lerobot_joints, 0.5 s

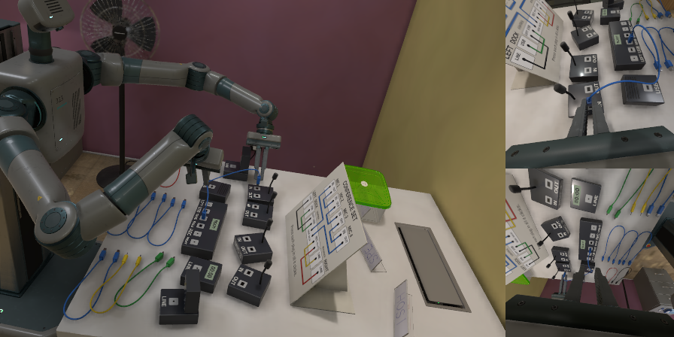R joints 75 45 -47 99 -74 95 147, 603 -187 286, 0 57 -82, -100 1 0, 24. L joints 84 38 -91 66 119 -66 -65, 758 206 87, 7 -58 -81, -99 -11 0, 11. Torso joints 571. Base. Camera 778 -1199 949, -3 86 -51, 98 12 15
{"right_j1.pos": 75.5, "right_j2.pos": 44.9, "right_j3.pos": -46.9, "right_j4.pos": 99.5, "right_j5.pos": -74.3, "right_j6.pos": 95.5, "right_j7.pos": 146.8, "right_grip.pos": 19, "left_j1.pos": 84.0, "left_j2.pos": 38.4, "left_j3.pos": -90.8, "left_j4.pos": 65.6, "left_j5.pos": 119.3, "left_j6.pos": -65.8, "left_j7.pos": -64.7, "left_grip.pos": 8, "t1.pos": 570.7, "forward.pos": 0.0, "left.pos": 0.0, "turn_left.pos": 0.0}

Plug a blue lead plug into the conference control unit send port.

{"right_j1.pos": 75.5, "right_j2.pos": 44.9, "right_j3.pos": -46.9, "right_j4.pos": 99.4, "right_j5.pos": -74.3, "right_j6.pos": 95.5, "right_j7.pos": 146.8, "right_grip.pos": 19, "left_j1.pos": 83.1, "left_j2.pos": 37.9, "left_j3.pos": -90.5, "left_j4.pos": 64.5, "left_j5.pos": 119.2, "left_j6.pos": -66.0, "left_j7.pos": -66.0, "left_grip.pos": 0, "t1.pos": 570.6, "forward.pos": 0.1, "left.pos": 0.0, "turn_left.pos": 0.0}
